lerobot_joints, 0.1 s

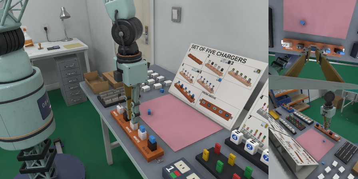R joints 23 38 127 1 15 -49, 585 -231 81, 0 1 -100, 42 -91 0, 21. Torso joints 157. Base. Camera 573 -895 536, 3 89 -45, 100 -6 -5
{"j1.pos": 22.8, "j2.pos": 38.4, "j3.pos": 127.0, "j4.pos": 1.3, "j5.pos": 14.6, "j6.pos": -48.9, "grip.pos": 12, "t1.pos": 157.4, "forward.pos": 0.0, "left.pos": 0.0, "turn_left.pos": 0.0}

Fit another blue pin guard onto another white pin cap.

{"j1.pos": 22.8, "j2.pos": 38.6, "j3.pos": 126.9, "j4.pos": 1.3, "j5.pos": 14.5, "j6.pos": -48.7, "grip.pos": 18, "t1.pos": 157.3, "forward.pos": 0.0, "left.pos": 0.0, "turn_left.pos": 0.0}
